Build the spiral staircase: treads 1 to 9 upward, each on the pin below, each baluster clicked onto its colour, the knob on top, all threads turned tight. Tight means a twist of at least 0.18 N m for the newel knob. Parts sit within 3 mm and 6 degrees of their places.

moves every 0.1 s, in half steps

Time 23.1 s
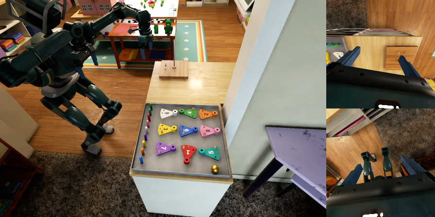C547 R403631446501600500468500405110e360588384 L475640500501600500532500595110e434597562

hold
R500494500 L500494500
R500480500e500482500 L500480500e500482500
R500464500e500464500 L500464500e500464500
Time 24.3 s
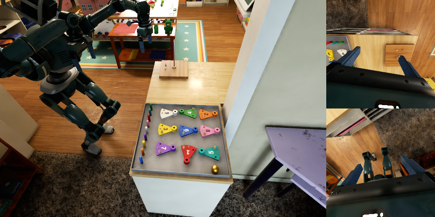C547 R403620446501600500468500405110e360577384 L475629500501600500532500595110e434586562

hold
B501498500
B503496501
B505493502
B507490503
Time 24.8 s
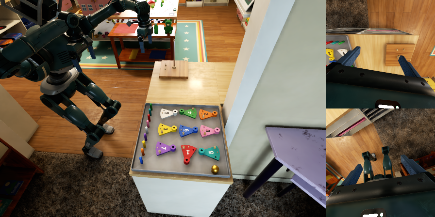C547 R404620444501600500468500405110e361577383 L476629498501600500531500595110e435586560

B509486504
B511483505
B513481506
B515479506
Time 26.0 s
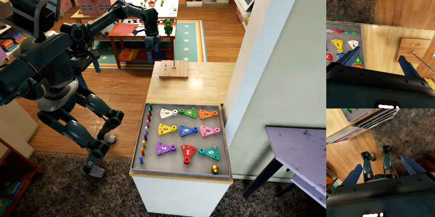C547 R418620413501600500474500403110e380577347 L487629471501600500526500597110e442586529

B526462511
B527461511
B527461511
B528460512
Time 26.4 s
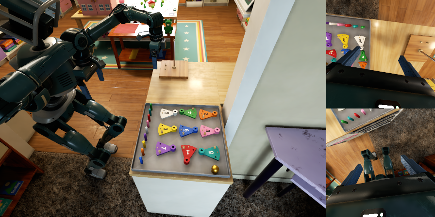C547 R427620394501600500478500403110e391577329 L494629455501600500522500598110e447586513

B528460512
B528460512
B527461511
B527461511
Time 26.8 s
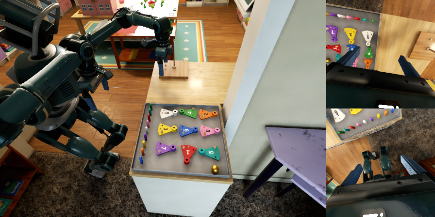C547 R437620378501600500481500402110e403577311 L501629441501600500519500598110e452586497

B526462511
B526463511
B525464510
B523466509
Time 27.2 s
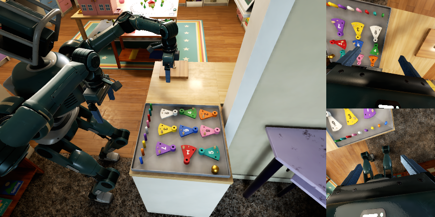C547 R446620362501600500484500401110e414577295 L509629428501600500515500599110e458586482

B522468509
B521470509
B520472509
B518474508
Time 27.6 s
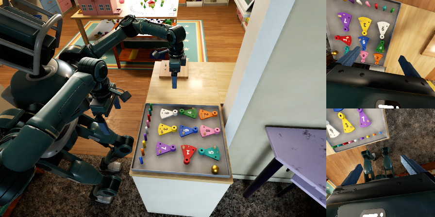C547 R454620350501600500487500401110e424577281 L515629417501600500513500599110e462586470

B516476507
B514478506
B513481505
B511485504
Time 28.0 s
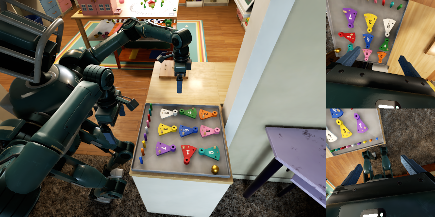C547 R460620341501600500489500401110e431577272 L519629409501600500511500599110e466586461

B509488504
B506490503
B505493502
B503496501
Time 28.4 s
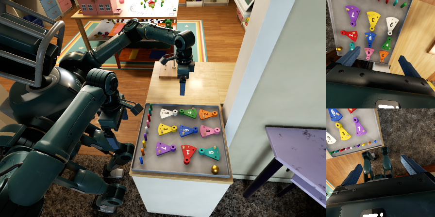C547 R463620337501600500490500401110e435577268 L522629406501600500510500600110e468586457

hold
hold
hold
hold
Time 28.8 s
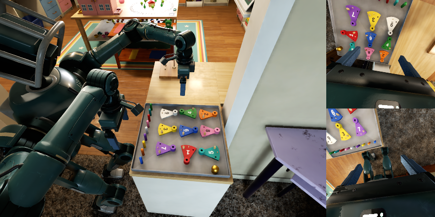C547 R463620337501600500490500401110e435577268 L522629406501600500510500600110e468586457

hold
L500480500
L500460500
L500450500
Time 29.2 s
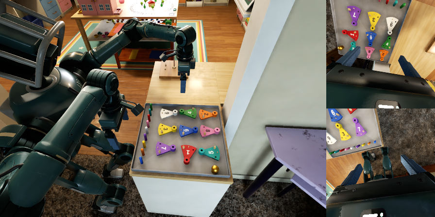C547 R463620337501600500490500401110e435577268 L522624406501600500510500600110e468584456

L500454500
L500472500
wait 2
L500500500
hold
L502500499
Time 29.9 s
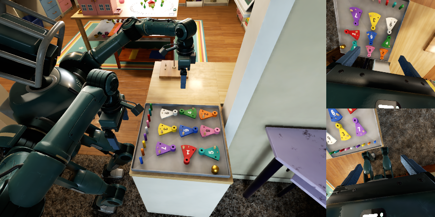C547 R463620337501600500490500401110e435577268 L522619406501600500510500600110e467582454

L505502496498502497500
L508506494495504494500
L511508492493504490500
L518510487492506489500
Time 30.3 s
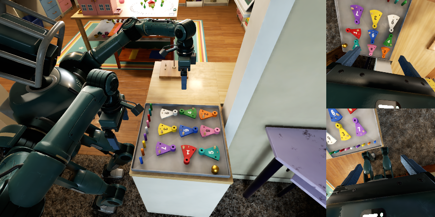C547 R463620337501600500490500401110e435577268 L523620404505600497512502599110e467583456

L522510483489508486500
L525510479486510481500
L529506476483510478500
L531504472481512474500
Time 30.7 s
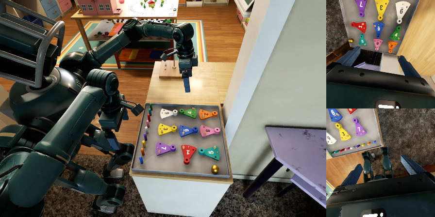C547 R463620337501600500490500401110e435577268 L529622400517598487520510598110e467586459

L532500466480514470500
L531494465478516467500
L530484460475518463500
L529478459474518462500
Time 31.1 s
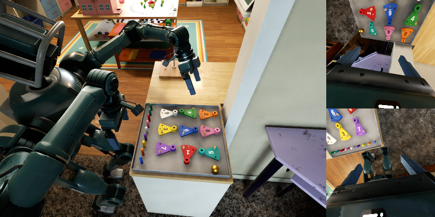C547 R463620337501600500490500401110e435577268 L536620393537587469534518592110e467590464

L522466456472520459500
L517454455470522453500
L512440456469522448500
L514428455474522442500
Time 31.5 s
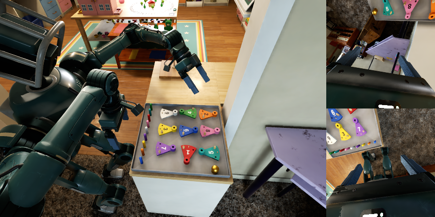C547 R463620337501600500490500401110e435577268 L540611383556562445555521581110e465596471

L517416450483524433500
L517406442490524423500e505508496
L510400440495524416500e507502490
L501396447502524412500e509502486
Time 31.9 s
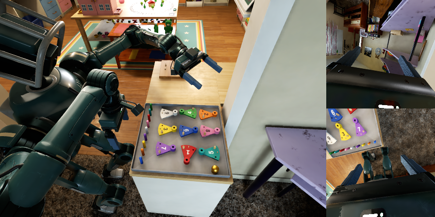C547 R463620337501600500490500401110e435577268 L543591371568522430573491568110e465598471

L495400456509520411500e511504484
L487406462513518410500e512506483
L472416459516518411500e513506480
L459430458519518411500
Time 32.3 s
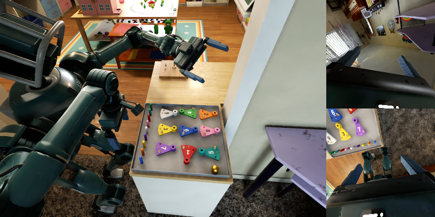C547 R463620337501600500490500401110e435577268 L540571362559486421558440554110e468598467

L447446455522518412500
L439462455526518414500
L437482455527518415500e511508482
L432500456529518419500e515514479
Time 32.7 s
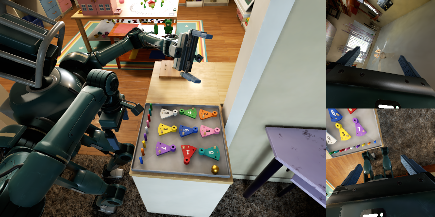C547 R463620337501600500490500401110e435577268 L527563353533472410513407534110e470599463

L437522459532518422500e513514480
L443536463534520422500e510508480
L451550467535518427500e510508480
L459562471537518433500e509508481
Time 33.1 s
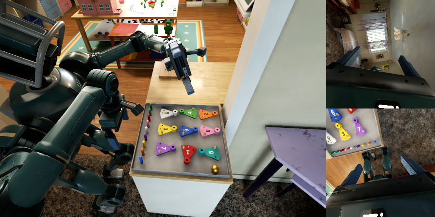C547 R463620337501600500490500401110e435577268 L515570344507485401462408512110e473601459

L470570480540516436500e509506481
L480576487539514439500e509504481
L490580493540514443500e509508481
L499578498539514449500e507506482
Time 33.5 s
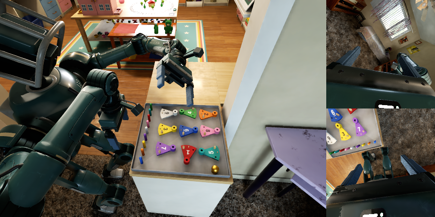C547 R463620337501600500490500401110e435577268 L510586341495514401425434494110e474603455

L508576507537512453500e505504486
L514572512537510455500e505504486
L518566514536508461500e505504486
L523560518535506467500e503502488
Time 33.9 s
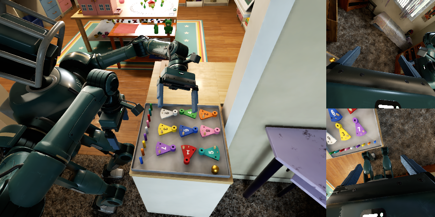C547 R463620337501600500490500401110e435577268 L513601343497542409407465487110e475604452

L525554521533504471500e505506486
L524548522528504474500e504504489
L523540521526504478500e503502490
L520534520523502481500e504502489
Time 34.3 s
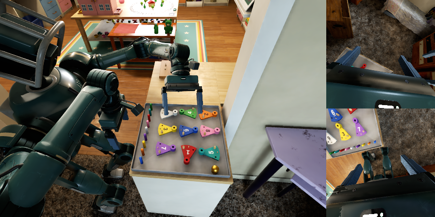C547 R463620337501600500490500401110e435577268 L517611347504559419402485484110e476605450

L519526519521502485500e503502490
L516520515516502488500e501500494
L513516510513500490500e501498494
L509512508508500494500e502502496
